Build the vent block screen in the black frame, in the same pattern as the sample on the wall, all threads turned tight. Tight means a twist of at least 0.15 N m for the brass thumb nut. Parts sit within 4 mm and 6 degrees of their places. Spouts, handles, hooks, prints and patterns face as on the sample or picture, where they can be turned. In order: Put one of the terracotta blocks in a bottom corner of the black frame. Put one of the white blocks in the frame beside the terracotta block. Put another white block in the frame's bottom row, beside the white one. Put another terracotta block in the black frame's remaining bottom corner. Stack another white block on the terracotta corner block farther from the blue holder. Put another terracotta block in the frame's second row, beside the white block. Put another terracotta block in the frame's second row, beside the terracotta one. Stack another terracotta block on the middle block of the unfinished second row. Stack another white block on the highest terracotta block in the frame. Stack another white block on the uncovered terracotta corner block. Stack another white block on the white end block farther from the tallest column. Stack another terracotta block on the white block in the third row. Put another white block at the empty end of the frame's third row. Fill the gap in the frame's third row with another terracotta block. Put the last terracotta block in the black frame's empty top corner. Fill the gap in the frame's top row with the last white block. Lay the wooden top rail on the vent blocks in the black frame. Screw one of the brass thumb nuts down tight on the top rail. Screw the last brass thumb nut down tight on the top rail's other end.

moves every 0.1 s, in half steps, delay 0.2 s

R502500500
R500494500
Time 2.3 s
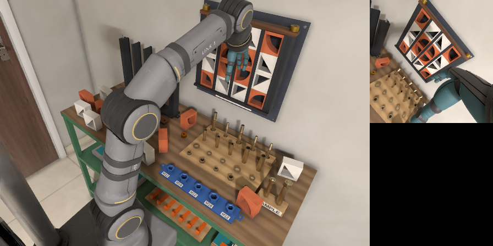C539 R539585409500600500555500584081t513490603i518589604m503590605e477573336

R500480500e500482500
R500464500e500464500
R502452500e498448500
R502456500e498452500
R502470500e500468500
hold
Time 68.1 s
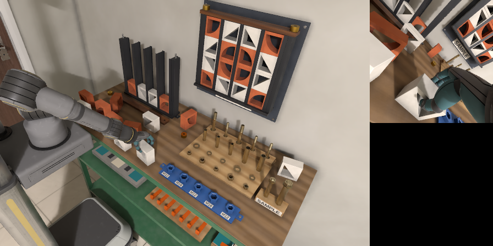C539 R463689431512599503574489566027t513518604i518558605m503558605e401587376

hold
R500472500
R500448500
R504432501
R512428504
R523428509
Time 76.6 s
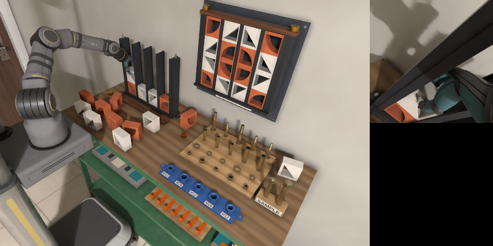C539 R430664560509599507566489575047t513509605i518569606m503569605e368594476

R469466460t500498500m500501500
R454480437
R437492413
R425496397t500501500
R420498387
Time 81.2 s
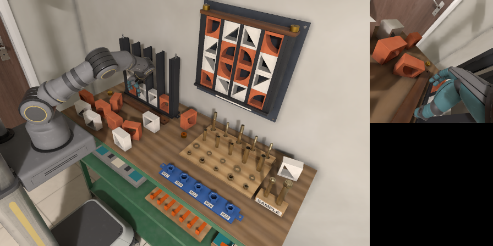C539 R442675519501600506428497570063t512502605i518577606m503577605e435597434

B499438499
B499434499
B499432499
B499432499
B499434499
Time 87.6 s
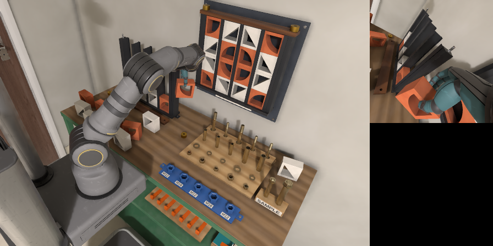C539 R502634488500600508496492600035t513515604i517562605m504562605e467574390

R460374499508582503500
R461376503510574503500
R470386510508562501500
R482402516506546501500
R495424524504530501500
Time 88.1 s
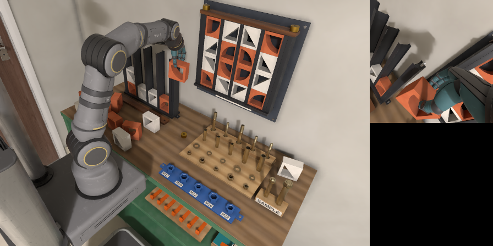C539 R494611488503599512549488587035t513515604i518562605m504562605e449566387

R508446533
R514466532
hold
hold
hold
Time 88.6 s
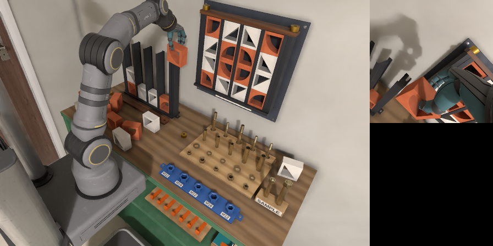C539 R494598494505599513563487577035t512515604i518562605m504562605e450568393

hold
hold
B500503500
B500512500
B500524500
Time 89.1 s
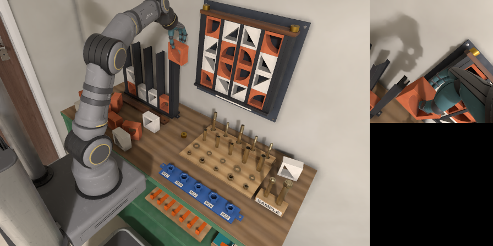C539 R494598494505599513563486577035t512515604i518562605m504562605e450569394

B500537501
B500548501
Rm500491497 B500557501
B500563501
B500566501
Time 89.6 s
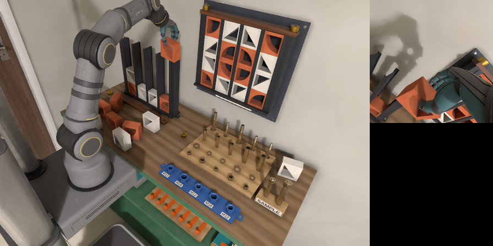C539 R481598505505599514562486577035t512515604i518562605m504562605e434569406

B500567501
B500565501
B500560501
B500551501
B500541500
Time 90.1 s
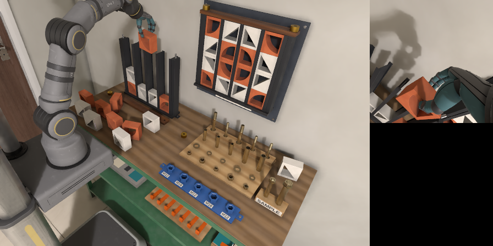C539 R453598527505599513562486577035t512515604i518561605m503562605e408569427

B500530500
B500518500
hold
hold
hold
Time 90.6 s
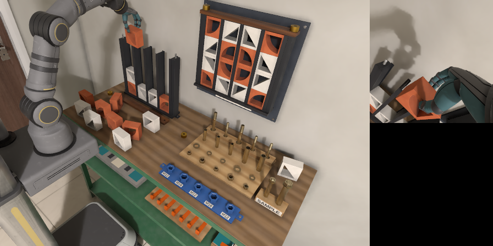C539 R439598537505599513562486577035t512515604i518561605m503562605e397569436

hold
hold
hold
hold
R507494507
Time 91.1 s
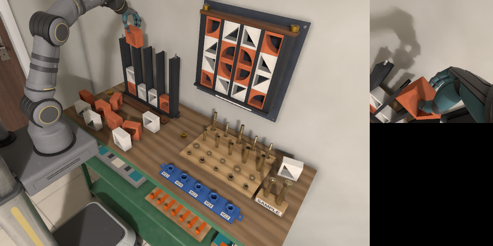C539 R440598537505599514562486577035t512515604i518561605m503562605e397569436

R514492518
R522494531
R529498538500502500500
R529500538
R526502534
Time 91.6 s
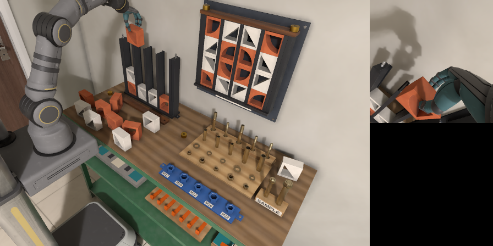C539 R442597540505599513562487577034t512515604i518561605m503562605e400571440

R519502521
hold
Rt503523494
hold
hold
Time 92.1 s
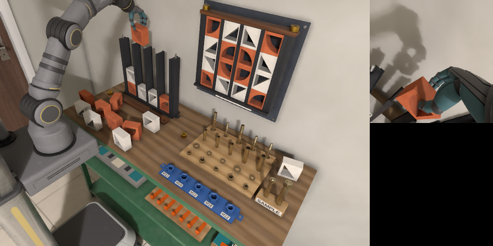C539 R446598545505599513563487577035t512515604i518561605m503562605e403576446

hold
hold
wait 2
R503504496501496504500
R504510497503494506500
R507516493
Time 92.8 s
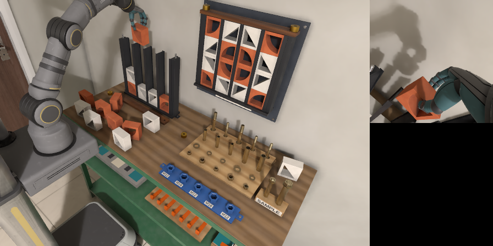C539 R446598545505599514563486577034t513515604i518562605m503562605e403576446

R509520493503496504500
R509522491502498500500
R507524493500498500500
R502526498496500497500
R499530506490500497500
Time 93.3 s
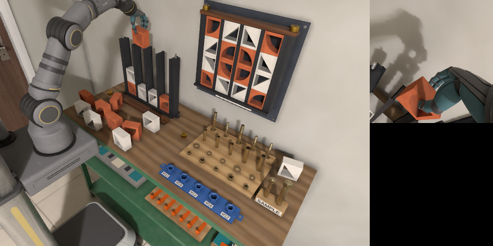C539 R447602544502599515561487578034t513515604i518562605m503562605e404574443

R494538513484500496500
R494548517480500495500
R496572518480502499500
R498596514484504502500t501523494m500491497
R501618508490504503500
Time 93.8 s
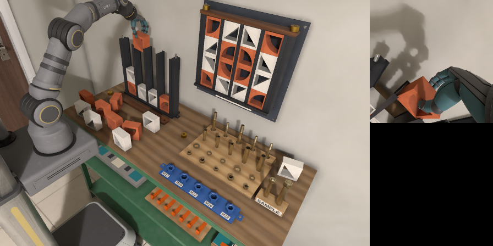C539 R447610546504600507560492579034t513515604i518562605m503562605e404578448

R500630502
R500636498
R500640498
R500638498
R500634498
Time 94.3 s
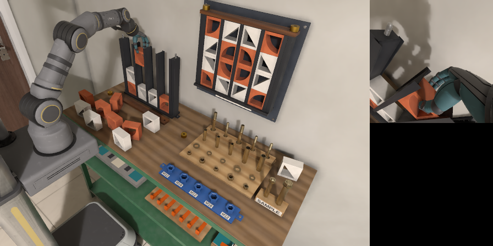C539 R446634548503600501562497579034t512515604i518562605m503562605e405580451

R498618498
R500596498
R498568498
R500546498
R500524498
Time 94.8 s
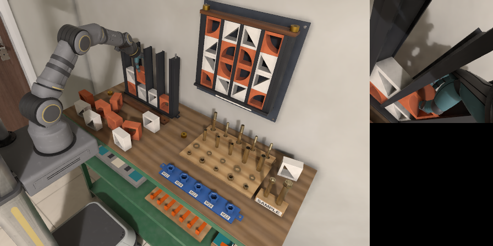C539 R446658548503600501562497579034t512515604i518562605m503562605e405585456

hold
hold
hold
hold
Rt502518497i500489498m500493498
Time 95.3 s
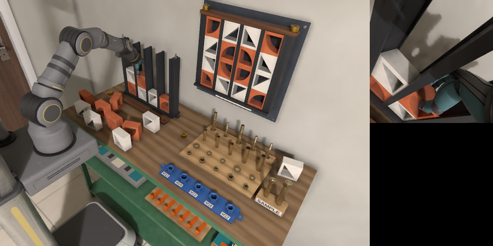C539 R446663548503600501562497579035t512514604i518562606m503562605e405586457

Rt500506499i500496499m500497499
R500496498t500499500i500501500m500501500
R500494498t500499500i500501500m500501500
R499478496t500498500i500502500m500502500
R497464492t500498500i500502500m500502500
R485462478t500495500i500506500m500505500
R473470460t500491500i500511500m500510500
R455482440t500490500i500511500m500511500
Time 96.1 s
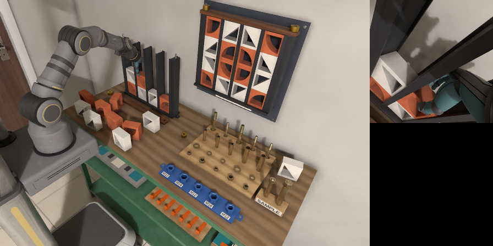C539 R445659547503600501562497579043t512511604i518566606m503566605e405584455

R445490428
R447492430500504500500
R455490442500510500500t501499500
R460488454500522500500e461472471
R456490464500534500500
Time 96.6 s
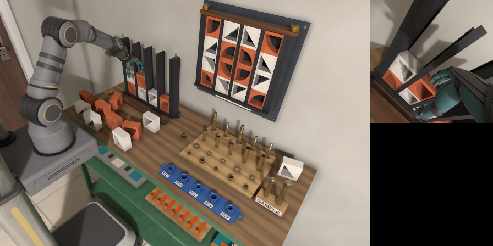C539 R436656535503600502563496578063t512501604i518577606m503577605e396574446

R451508473498548498500
R450528481499560496500
R451546492501572494500
R452558496501580492500
R452564496501584492500
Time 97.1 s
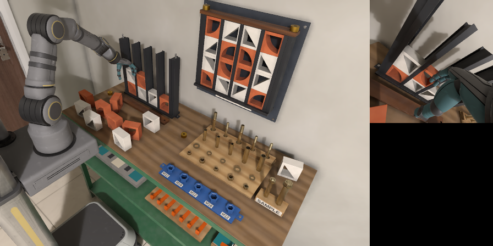C539 R426659529505600500584496554063t513501604i518577606m503577605e388573447

R451568490499584492500
R448566479499580492500
R448560469497572494500
R452546464497558496500
R462532465498542498500
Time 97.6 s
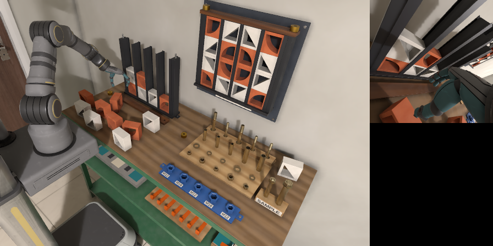C539 R416672527509600496600491501063t513501604i518577606m503577605e379584461

R477518475498524498500
hold
R497502494500504500500
hold
hold
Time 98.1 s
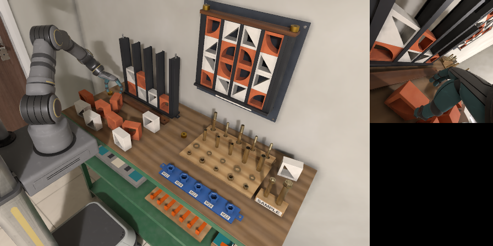C539 R411676522510599493598489482063t513501604i518577606m503577605e377587463

hold
R504528499t500505500i500496500m500495500
R504556499
R504576499t500505500m500495500
R502574498t500505500i500496500m500495500
R502552498t500505500m500495500
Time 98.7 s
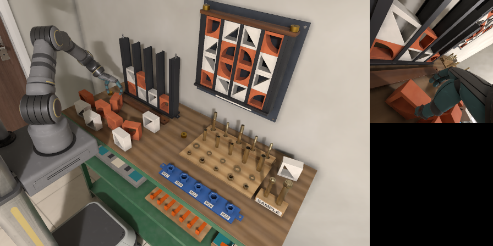C539 R411681522509599493598490482056t513505605i518574606m503573605e376590466

Ri500496500m500495500
Rt500504500i500496500m500495500
Rt500504500i500496500m500495500
Rt500504500i500495500m500495500
Rt499504500i500495500m500495500
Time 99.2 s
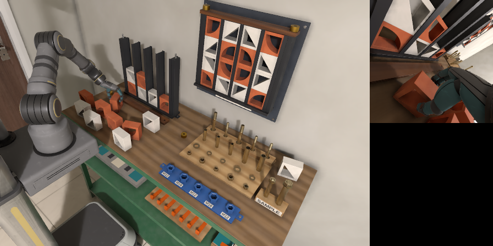C539 R411689522509599493598490482043t513511605i518568606m503566605e376594468

Rt499504500i500495500m500495500
Rt500504500i500494500m500495500
Rt500504500i500494500m500495500
Rt500504500i500494500m501500500
Rt500501500i500498500m500499500
